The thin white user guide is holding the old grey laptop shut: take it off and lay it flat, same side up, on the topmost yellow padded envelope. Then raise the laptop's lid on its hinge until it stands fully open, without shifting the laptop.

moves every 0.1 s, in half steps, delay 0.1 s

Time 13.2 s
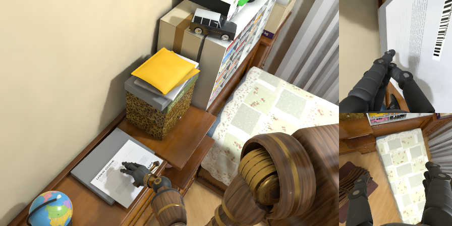C551 R708669453489590542570477568126t500425645i523574647m500574647r477574647e781637379 L493805408439553559540585465000t500476636i523491656m500468656r477490656e548733301

L570512449509516511500t500493495i500499500
L565516453509514511500t500492494i500499500
L560518457510512510500t500494495i500500499m500513499
L556518459509512509500t500494494
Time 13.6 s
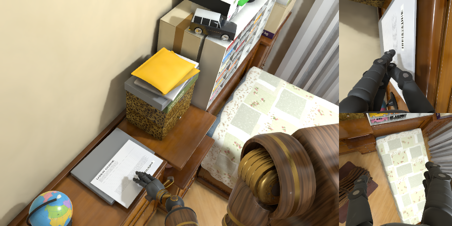C551 R708669453489590542570477568126t500425645i523574647m500574647r477574647e781637379 L509808397442543569528590468000t500475636i523491655m500467656r477491656e559732291

L537512472505510506500t500493493m500514500
Lt500495494i500499500
hold
Lm500517498
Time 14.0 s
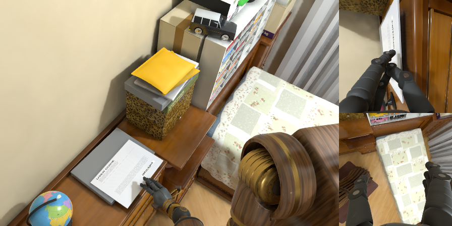C551 R708669453489590542570477568126t500425645i523574647m500574647r477574647e781637379 L513808395443541572525591468000t500477637i523491655m500468657r477491656e562731288

Lt500491493m500513499
Lt500489491m500513498
Lt500492494m500513498
Lm500517497
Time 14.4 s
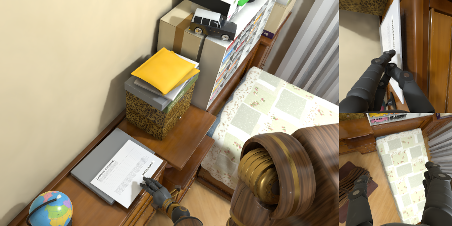C551 R708669453489590542570477568126t500425645i523574647m500574647r477574647e781637379 L512808395443541572525591468000t500475636i523491655m500468656r477491656e562731288

L500502500t500493494m500514498
Lt500494495m500513499
Lt500492493
Lt500493494
